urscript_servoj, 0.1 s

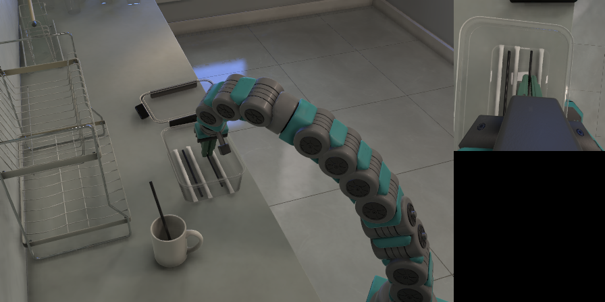R joints -6 10 0 9 -16 33 47, 668 -27 810, 27 -26 -93, -71 -71 0, 5. Torso joints 203. Camera 148 897 1699, 34 -69 -64, -90 -44 0
servoj([-0.1032, 0.1778, -0.0064, 0.1563, -0.2867, 0.5751, 0.8145])
rq_move(238)
set_torso([0.203])

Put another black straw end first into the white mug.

servoj([-0.1000, 0.1742, -0.0151, 0.1573, -0.2927, 0.5714, 0.8117])
rq_move(232)
